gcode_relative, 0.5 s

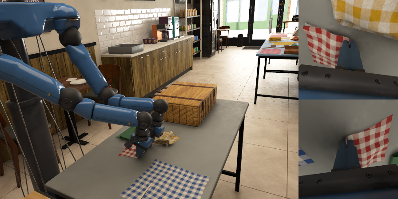R 515 123 819, -29 16 -94, -95 0 30, 3. L 515 217 819, -28 -16 -95, 96 -1 -28, 3. Base. Camera 1074 -663 1451, -49 80 -34, 87 49 -7

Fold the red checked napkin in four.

T1 G91 G1 X-5.4 Y-0.6 Z4.0 A0.0 B-0.8 C0.0 S19.9
T2 G91 G1 X-4.9 Y-0.1 Z4.4 A0.1 B-0.2 C0.0 S18.3
